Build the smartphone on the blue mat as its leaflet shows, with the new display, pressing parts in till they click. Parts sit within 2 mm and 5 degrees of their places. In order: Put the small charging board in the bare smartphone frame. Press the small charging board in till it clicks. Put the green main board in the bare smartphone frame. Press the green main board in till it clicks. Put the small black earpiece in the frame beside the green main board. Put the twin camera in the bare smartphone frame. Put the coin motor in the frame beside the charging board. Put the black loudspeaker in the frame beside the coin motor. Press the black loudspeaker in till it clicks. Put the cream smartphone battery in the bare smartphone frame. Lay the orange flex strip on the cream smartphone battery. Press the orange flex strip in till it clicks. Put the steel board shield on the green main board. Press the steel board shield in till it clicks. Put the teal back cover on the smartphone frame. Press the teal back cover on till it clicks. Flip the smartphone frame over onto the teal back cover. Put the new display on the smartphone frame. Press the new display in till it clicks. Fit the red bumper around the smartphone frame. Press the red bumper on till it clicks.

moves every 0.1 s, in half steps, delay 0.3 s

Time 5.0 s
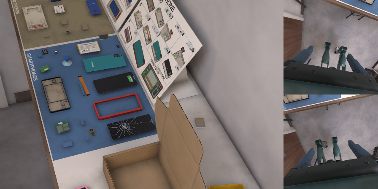C549 R399728434500600501539501408110e382685361 L370736495501600500539500408110e311695539

hold
B503501500
B511502499
B522503498
B533505497
B542507496
B550509495
B557510495
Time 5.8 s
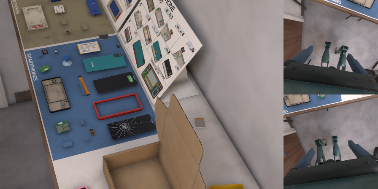C549 R404728437500600501539501408110e386685363 L376736498501600500539500408110e315695541

B562510495
B565510494
B565511494
B564511494
B562511495
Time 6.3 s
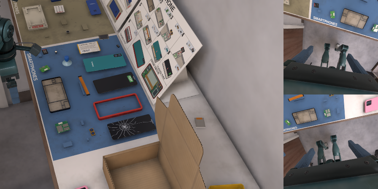C549 R433728453500600501537501407110e415685380 L406736515501600500537500407110e348695560

B558510495
B552508495
B544507496
B535506497
B525504498
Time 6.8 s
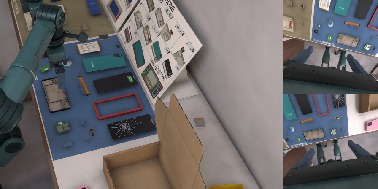C549 R462728468500600501535501406110e442685396 L437736531501600500535500406110e379695576

B514502498
hold
hold
hold
hold
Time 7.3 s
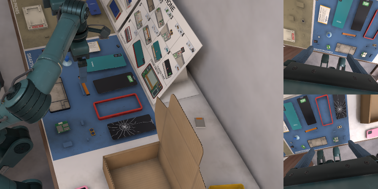C549 R472728473500600501534501406110e452685401 L448736536501600500534500406110e390695582

hold
hold
E500501
E498514
E495537
E492558
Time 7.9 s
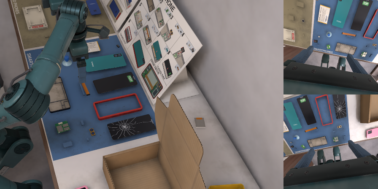C549 R472728473500600501534501406110e451685401 L447736536501600500534500406110e390695582

E492562
E494544
hold
hold
hold
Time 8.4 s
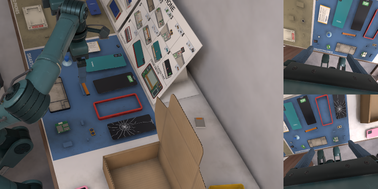C549 R472728473500600501534501406110e451685401 L447736536501600500534500406110e390695582

hold
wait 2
R496512492 L494512498
R494526481500500500460 L487526495500500500460
R491550462500500500460 L477548494500496500460
R487570448500498500460 L467570490500488500460
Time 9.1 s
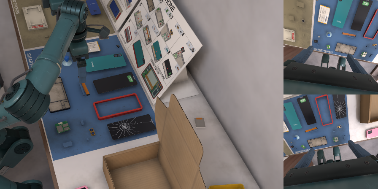C549 R472728473500600501534501406110e452685400 L447736536501600500534500406110e390695582

R482586438500496500460e498536431 L460586487500482500460e486520520
R481594431500496500500e495542428 L456592486499478502460e487518519
R480596433500496500500e495550432 L458594487499474502460e492520516
R484596441499496502500e498552442 L464592489499474502467e500522513
R487588459497494501500e504544461 L475582493500476500500
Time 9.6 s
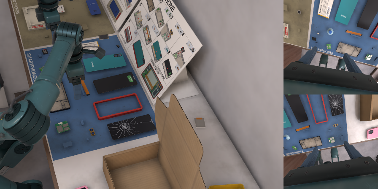C549 R468746460500600501536501407074e452694384 L439754533501600501543500410078e387700587

R492574476e508532479 L484568496500476500500
R498552489498498499500e507520492 L492548499500482500500
R500532496500498500500e505510498 L498528499500490500500
R500514500 L500512500
hold
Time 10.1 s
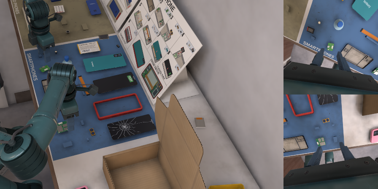C549 R464769448500600500540500408057e453705374 L432776531500600500563500422040e388705590

hold
hold
hold
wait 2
L501506498
L499514497500502500500
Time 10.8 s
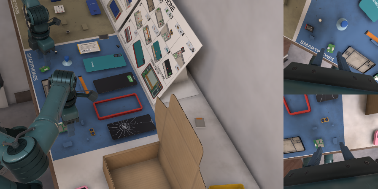C549 R464772448500600500540500409057e453705374 L432778531500600500565500424040e389705590

L499528497500504500500
L499538497500504500500
L499540497499504502500
L498534499
L498524499
L500514500
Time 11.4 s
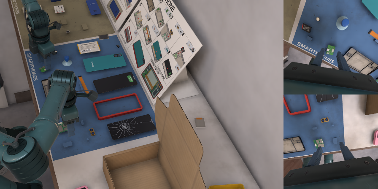C549 R464772448500600500540500409057e453705374 L432784530500600500564500423040e391708590

L500508500
hold
hold
hold
L500502500500500500500
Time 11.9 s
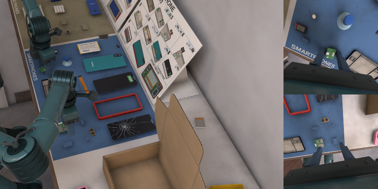C549 R464772448500600500540500409057e453705374 L432789530500600500563500422040e393710590

hold
hold
L500492500
L500484500500500500480
L502488501
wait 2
R501502498 L507496492
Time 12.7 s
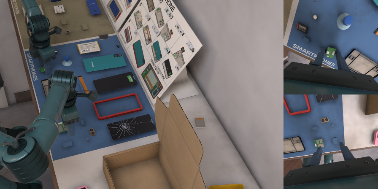C549 R464772448500600500540500409057e453705375 L431788531499600501563501422029e392710590

hold
hold
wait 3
L510480491
L513466488497504497500
L521464478498522499500
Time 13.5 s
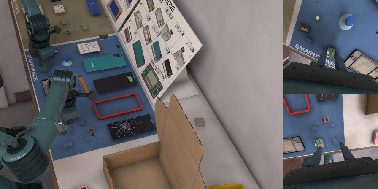C549 R464772448500600500540500409057e453705374 L431788531499600501562502422025e392710590

L528476470500540500500e531484475
L528488472500542500500
L520496480500534500500
L510502491500520500500
hold
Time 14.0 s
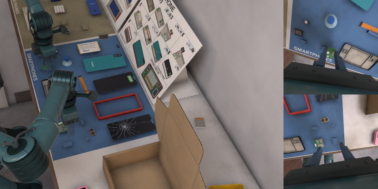C549 R464772448500600500540500408057e453705374 L436781526500600500546500411025e395707587

hold
hold
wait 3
L499504487
L498508470
L497514456500498500500
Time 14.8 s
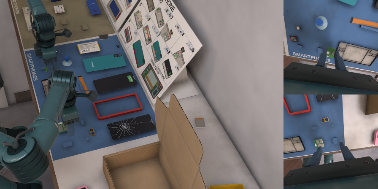C549 R464772448500600500540500409057e453705374 L438781524500600500534500406025e399707585

L496520454
L496522464
L497518480e519500484
L499512491498498499500e507498492
L501508498
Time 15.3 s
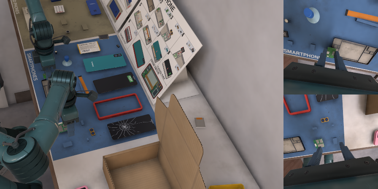C549 R464772448500600500540500408057e453705374 L437785515500600501535500406025e407707579

L500504500
hold
hold
L499500502500500500510
L499500502500500500506
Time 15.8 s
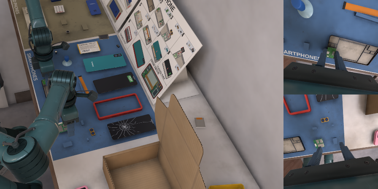C549 R464772448500600500540500409057e453705374 L437787513500600500536500407025e408707578

hold
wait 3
L500498500
L498496499500500500469
hold
hold
